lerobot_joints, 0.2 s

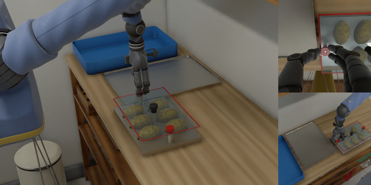R joints 122 20 -122 127 -57 12 -73, 573 -27 91, 1 0 -100, -8 -100 0, 21, tips 0 -22 176, 15 19 177, -15 23 178. Torso joints 611. Base. Camera 68 -1606 958, 27 84 -47, 94 -33 -6
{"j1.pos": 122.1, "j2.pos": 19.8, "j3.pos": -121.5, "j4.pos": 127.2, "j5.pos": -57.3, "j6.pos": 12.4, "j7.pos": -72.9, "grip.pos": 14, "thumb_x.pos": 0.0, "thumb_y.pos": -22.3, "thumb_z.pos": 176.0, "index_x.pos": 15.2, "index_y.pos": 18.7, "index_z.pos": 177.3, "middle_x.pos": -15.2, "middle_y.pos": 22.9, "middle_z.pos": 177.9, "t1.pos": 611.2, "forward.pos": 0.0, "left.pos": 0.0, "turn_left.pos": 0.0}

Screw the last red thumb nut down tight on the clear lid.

{"j1.pos": 121.3, "j2.pos": 20.4, "j3.pos": -120.3, "j4.pos": 127.3, "j5.pos": -58.4, "j6.pos": 11.9, "j7.pos": -49.4, "grip.pos": 4, "thumb_x.pos": 0.0, "thumb_y.pos": -14.4, "thumb_z.pos": 173.2, "index_x.pos": 15.2, "index_y.pos": 13.2, "index_z.pos": 175.4, "middle_x.pos": -15.2, "middle_y.pos": 13.7, "middle_z.pos": 175.1, "t1.pos": 610.7, "forward.pos": 0.0, "left.pos": 0.0, "turn_left.pos": 0.0}
